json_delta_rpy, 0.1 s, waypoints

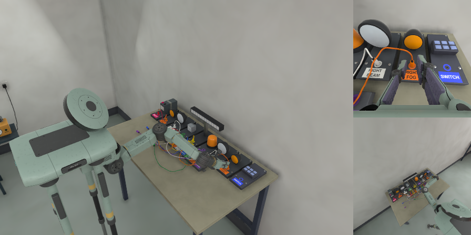R 834 -369 93, 81 3 -58, 4 -100 0, 24. Base. Camera -176 -1238 1301, 49 68 -55, 80 -60 -1

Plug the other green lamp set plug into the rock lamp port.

{"arm": {"position": {"x": -22.0, "y": 3.9, "z": 30.0}, "rotation": {"roll": -0.2, "pitch": 3.2, "yaw": -7.0}}, "base": {"forward": 0.6, "left": -0.3, "turn_left": 0.0}}
